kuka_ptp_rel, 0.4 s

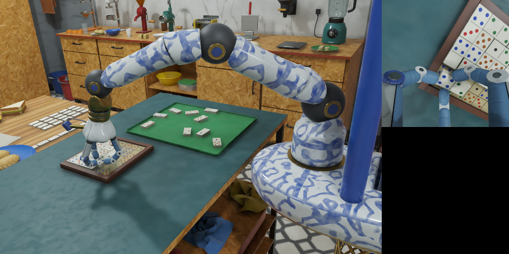R joints -41 53 -17 63 14 56 111, 606 333 44, 17 6 -98, 8 -100 -5, 27, tips 0 -20 131, 20 9 132, -20 9 133. Torso joints 512. Base. Camera -109 892 546, 51 -75 -42, -84 -54 -5

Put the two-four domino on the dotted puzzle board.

PTP_REL {A1 -0.24, A2 1.66, A3 -0.29, A4 -1.49, A5 0.09, A6 0.41, A7 1.42}
GRIP(11.7)
